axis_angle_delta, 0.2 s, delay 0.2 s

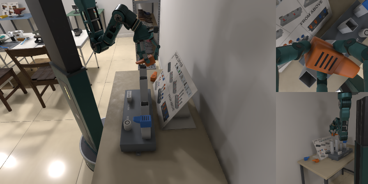R 150 -382 338, -9 -42 -90, -86 49 -14, 43, tips 0 -29 152, 25 15 152, -27 16 151. Base. Camera -375 -842 689, 54 57 -62, 70 -72 -6

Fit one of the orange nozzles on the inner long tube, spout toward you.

position: -3.2 0.0 -2.8; rotation: 0.79 0.22 -0.58 19.6; gripper: 2.8; thumb: 0.0 0.6 -0.2; index: -1.6 -0.3 -0.5; middle: 1.7 -0.4 -0.6
base: 0.0 0.0 0.0
